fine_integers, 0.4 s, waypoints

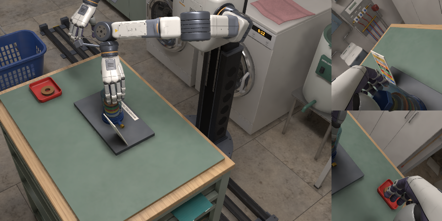R 549 -125 1115, 0 1 -100, 94 34 0, 66, tips 15 6 124, 21 87 125, 4 88 126, -12 88 122, -28 90 109. L 610 153 1061, 0 0 -100, -41 -91 0, 66, tips 17 -8 125, 21 -89 126, 4 -89 125, -13 -86 122, -28 -88 109. Base. Camera 1100 1123 2024, -44 -57 -70, -81 59 3
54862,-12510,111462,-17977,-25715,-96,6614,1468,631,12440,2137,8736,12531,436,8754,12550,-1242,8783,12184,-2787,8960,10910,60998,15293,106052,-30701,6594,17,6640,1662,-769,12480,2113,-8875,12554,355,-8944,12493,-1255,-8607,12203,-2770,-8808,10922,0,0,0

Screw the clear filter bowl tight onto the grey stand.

54873,-12373,111477,-18095,-25614,-69,6597,1476,606,12444,2133,8778,12527,342,8779,12549,-1239,8738,12183,-2716,8918,10870,60780,15383,106069,-24216,20094,58,5140,1609,-3092,12184,2112,-7575,12554,455,-7944,12493,-1255,-8307,12203,-2770,-8508,10922,-7,-8,1
